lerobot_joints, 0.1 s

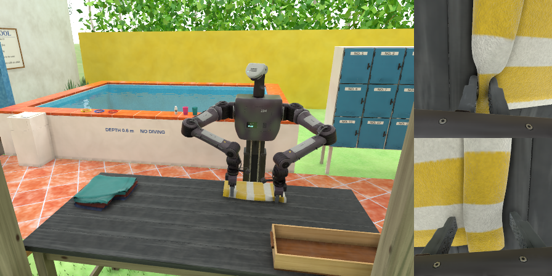R joints 80 38 -108 112 -72 -13 74, 352 -131 37, -8 -1 -100, 100 0 -8, 75. L joints 80 31 -110 97 -72 1 65, 376 128 17, -24 0 -97, -97 -1 24, 14. Torso joints 764. Base. Camera 1828 -47 898, -93 -15 -34, -16 99 -1
{"right_j1.pos": 79.8, "right_j2.pos": 37.7, "right_j3.pos": -107.6, "right_j4.pos": 112.4, "right_j5.pos": -72.3, "right_j6.pos": -12.6, "right_j7.pos": 73.5, "right_grip.pos": 68, "left_j1.pos": 80.0, "left_j2.pos": 31.4, "left_j3.pos": -109.7, "left_j4.pos": 96.9, "left_j5.pos": -71.9, "left_j6.pos": 1.2, "left_j7.pos": 65.4, "left_grip.pos": 13, "t1.pos": 763.9, "forward.pos": 0.0, "left.pos": 0.0, "turn_left.pos": 0.0}

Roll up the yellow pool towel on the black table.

{"right_j1.pos": 78.0, "right_j2.pos": 37.0, "right_j3.pos": -108.4, "right_j4.pos": 110.3, "right_j5.pos": -70.6, "right_j6.pos": -13.8, "right_j7.pos": 72.0, "right_grip.pos": 68, "left_j1.pos": 79.9, "left_j2.pos": 31.3, "left_j3.pos": -109.8, "left_j4.pos": 96.8, "left_j5.pos": -71.8, "left_j6.pos": 1.1, "left_j7.pos": 65.3, "left_grip.pos": 11, "t1.pos": 763.8, "forward.pos": 0.0, "left.pos": 0.0, "turn_left.pos": 0.0}
